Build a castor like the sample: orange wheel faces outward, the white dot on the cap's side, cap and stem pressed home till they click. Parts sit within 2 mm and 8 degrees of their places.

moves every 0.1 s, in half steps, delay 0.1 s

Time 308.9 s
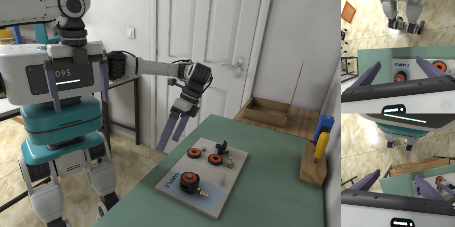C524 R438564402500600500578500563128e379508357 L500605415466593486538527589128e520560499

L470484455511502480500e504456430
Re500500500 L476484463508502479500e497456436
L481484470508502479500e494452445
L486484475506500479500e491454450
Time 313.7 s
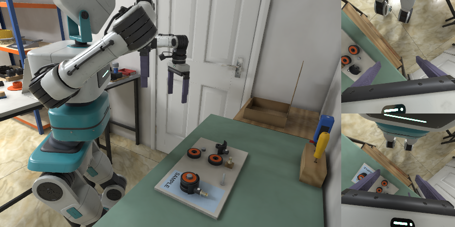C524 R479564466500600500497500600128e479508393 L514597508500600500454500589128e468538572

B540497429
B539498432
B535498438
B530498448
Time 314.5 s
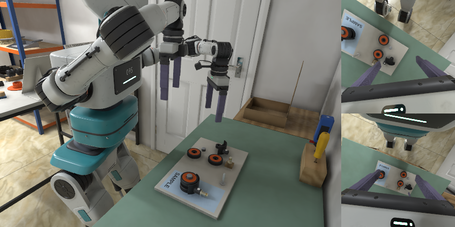C524 R503564438500600500529500596128e479508367 L549597466499600500485500599128e530538539

R499500502
L500500500
hold
hold
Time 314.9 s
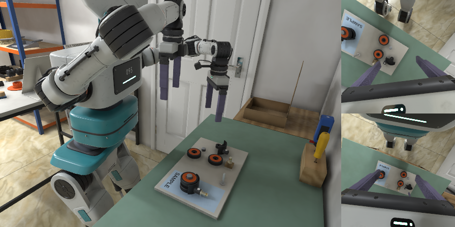C524 R502564438500600500529500596128e479508367 L549597467500600500485500599128e530538539

hold
R502504499503504503460 L500512485500500500460
R503508497509510508460 L502526466500500500460
R506514492516516512460 L506544444500500500460
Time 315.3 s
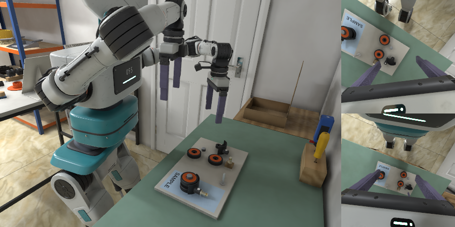C524 R502565438498600502531499595128e480508367 L549599464500600500485500599128e531539538

R508518491519520515500 L507558427
R508522491522522518460 L506566417
R510520493522524518475 L506566417499498498466
R510520493522524518500 L504566424
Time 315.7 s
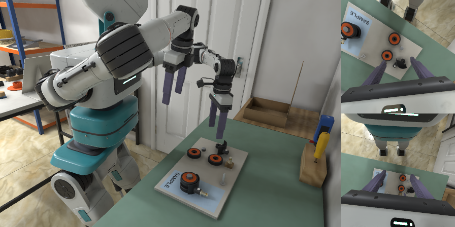C524 R504569436488598518546490588088e480516359 L550612448499600500485499599078e535544524

R508518493522522516500 L504560436e504524443
R508514493516518512500 L503544461
R505508496511512509500 L503526482
R502504501
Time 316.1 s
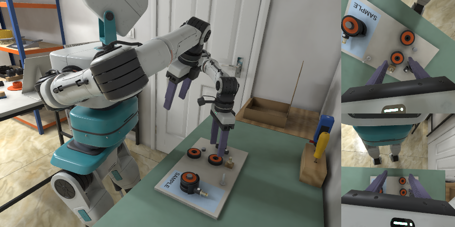C524 R506572434481592534561484578078e479524351 L551623437500600500484500599075e536549510

L500504500
R500500500
hold
hold
L502512499
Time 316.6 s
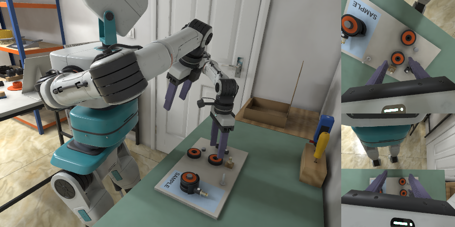C524 R506572435480592535562484577078e479525350 L551624437500600500484500599075e536550510

L502528499
L501546498
L499554498
L500540500
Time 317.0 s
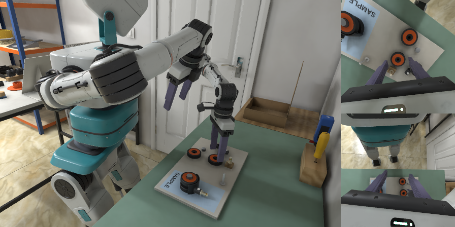C524 R506572435480592535562484577078e478525350 L551630436500600500484500599075e536553510

L500522500
L500508500
hold
hold
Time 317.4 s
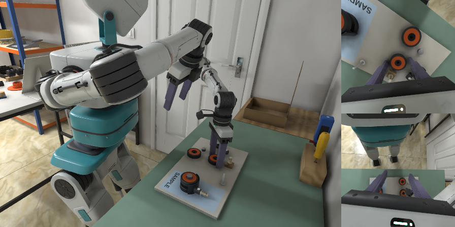C524 R506572435480592535562484577078e478525350 L551636436500600500484500599075e536557509

L500500500500500500460
L500500500500500500460
L500500500500500500460
hold
L500500500500500500460
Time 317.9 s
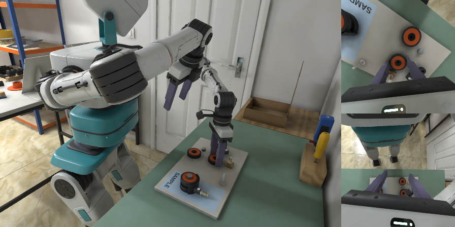C524 R506572435480592535562484577078e479525350 L551636436500600500484500599058e536557509

L500500500500500500490
L500500500500500500490
L500500500500500500490
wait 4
L500488500
L500474500
R500500500500502500500 L499450498e502470499
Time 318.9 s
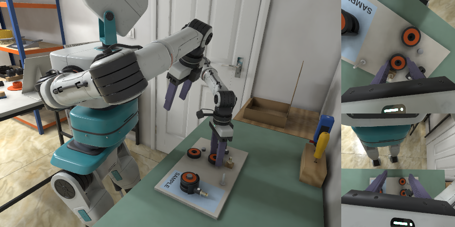C524 R506572435480592535562484577078e479525350 L551634436500600500484500599058e536556509

L498434499e501462502
L498440501e499466504
L499458502496500501500
R502502499503504503500 L496474501489500503500
